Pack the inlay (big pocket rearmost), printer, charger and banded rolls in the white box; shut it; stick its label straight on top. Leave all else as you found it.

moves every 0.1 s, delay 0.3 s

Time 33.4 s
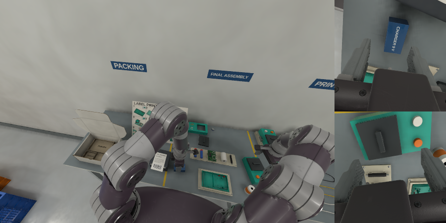C545 R639684324500600500497500400093e604576291 L515689322500600500507500600061e499565305

R507528510 L508532508
R505528507 L506531506
R502523503 L502526502
R500518500 L499520500
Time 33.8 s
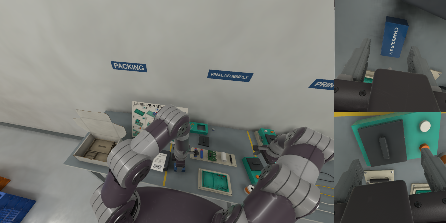C545 R641693327500600500497500400093e606584294 L518699324500600500507500600061e504574310

R499513499 L499515499
R499507499 L499508499
R499502500500499500497 L499502499500499500497
hold
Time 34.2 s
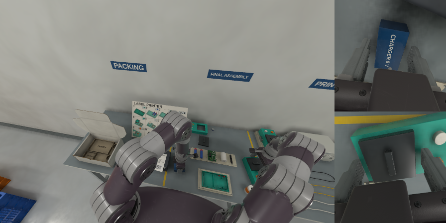C545 R642701327500600500497500400093e608592296 L519708325500600500507500600061e507583312

R499498499501500500497 L499499500
R499498499
R499499499500500500497
hold
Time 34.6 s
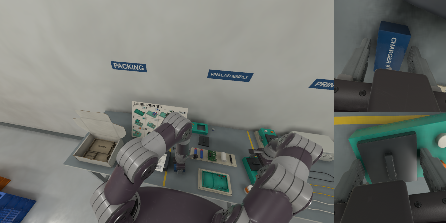C545 R642702328500600500498500400088e608592296 L519709325500600500506500600061e507584312

R499499499500500500497 L499499499500500499497
R499498499
R499498499500500499497 L499499499500501500497
hold
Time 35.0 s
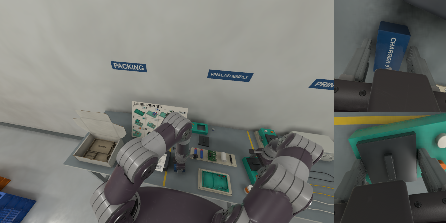C545 R642702328500600500498500400082e608593296 L519709325500600500506500600055e506584313

R498499500500500500497 L500500500500500500497
hold
L499499499500500500497
L498499499
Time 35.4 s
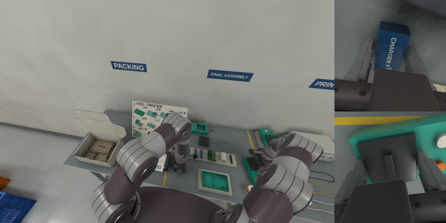C545 R642702328500600500498500400078e608592296 L519709325500600500506500600049e507584313

L498499499500500500497
hold
L499499500500500500497
hold
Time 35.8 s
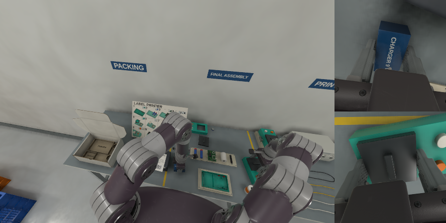C545 R642702328500600500498500400078e608592296 L519709325500600500506500600043e507584313

L499500500500500499497
L499500499
hold
hold
